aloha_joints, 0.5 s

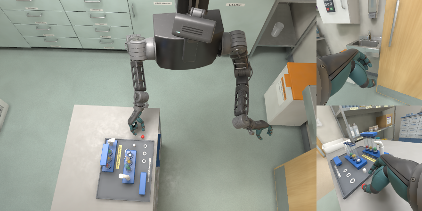R joints -52 8 1 128 -37 -32 113, 318 -305 60, 63 30 -71, 42 -91 0, 25, tips 14 19 124, 15 74 125, 7 44 74, -10 40 65. L joints -10 23 -8 110 -37 -100 133, 414 458 93, 45 38 -81, 45 -88 -16, 41, tips 15 -19 124, 24 -75 125, 6 -75 125, -10 -40 66. Torso joints 511. Camera 848 -164 1570, -42 0 -91, 6 100 -3
[-0.173, 0.393, -0.145, 1.914, -0.637, -1.746, 2.320, 0.43, 0.015, -0.019, 0.124, 0.024, -0.075, 0.125, 0.006, -0.075, 0.125, -0.010, -0.040, 0.066, -0.903, 0.145, 0.019, 2.240, -0.653, -0.557, 1.976, 0.26, 0.014, 0.019, 0.124, 0.015, 0.074, 0.125, 0.007, 0.044, 0.074, -0.010, 0.040, 0.065, 0.511]

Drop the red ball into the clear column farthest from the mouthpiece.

[-0.173, 0.393, -0.145, 1.914, -0.637, -1.746, 2.320, 0.43, 0.016, -0.018, 0.124, 0.024, -0.076, 0.125, 0.006, -0.075, 0.125, -0.010, -0.040, 0.065, -0.910, 0.142, -0.001, 2.224, -0.715, -0.558, 2.031, 0.25, 0.015, 0.019, 0.124, 0.015, 0.074, 0.125, 0.007, 0.044, 0.074, -0.010, 0.040, 0.066, 0.511]
